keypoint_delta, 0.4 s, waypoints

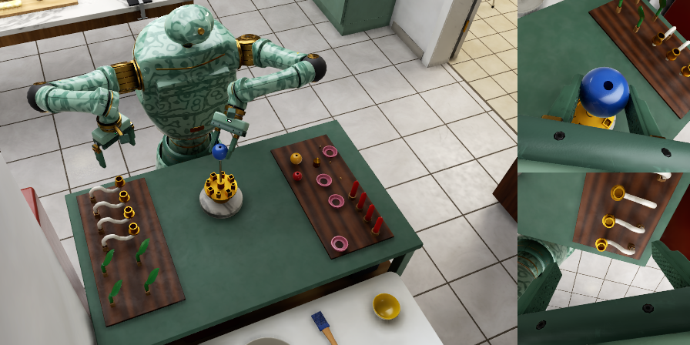R -388 1208 1036, -1 100 -1, -61 -1 -79, 110. L -71 1241 1076, -31 67 -67, -91 0 42, 49. Base. Camera 1509, 3 78 63, 100 -4 0

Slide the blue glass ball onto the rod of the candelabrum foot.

R501500498499500503499502503 L500507500510500496492500505 B500500500
